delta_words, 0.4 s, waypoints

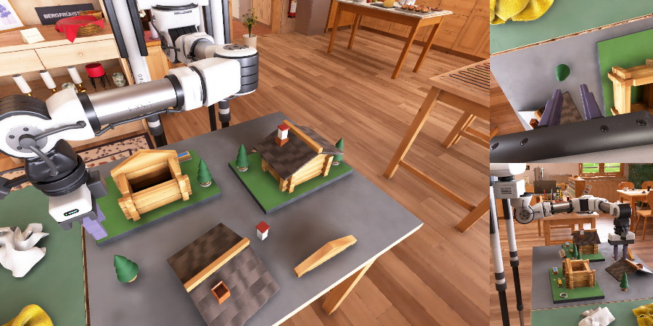R -280 394 257, 1 100 0, -49 0 87, 31. Base. Camera 1372, 0 67 74, 100 0 0

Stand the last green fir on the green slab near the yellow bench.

R right 18 down 51 near 27 tipaway 0 open 17 B500500500
